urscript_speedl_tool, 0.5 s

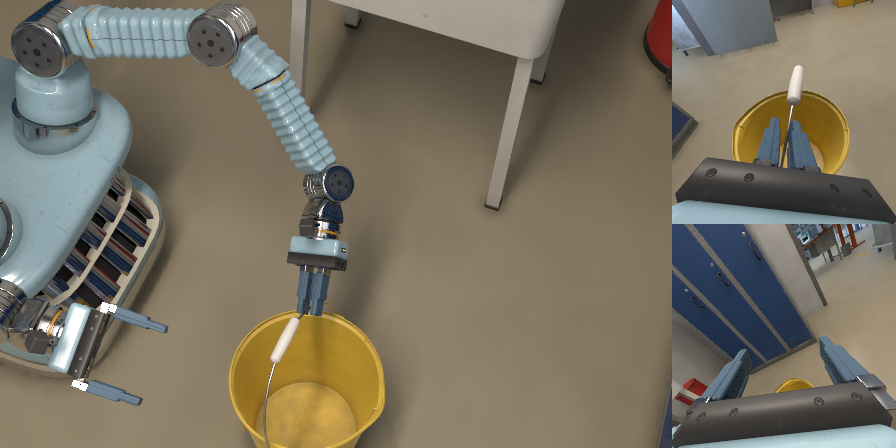R -225 1282 574, 95 13 -28, -31 39 -87, 94. L 4 1552 804, -13 43 -89, -88 36 30, 16. Camera 1920, 3 85 53, 100 -3 0

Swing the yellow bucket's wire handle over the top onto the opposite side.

speedl(in_tool([0.000, 0.000, 0.000, 0.00, 0.00, 0.00]), a=5) # right
rq_move(0) # right
speedl(in_tool([-0.002, -0.026, 0.005, 0.02, -0.04, -0.16]), a=5) # left
rq_move(213) # left
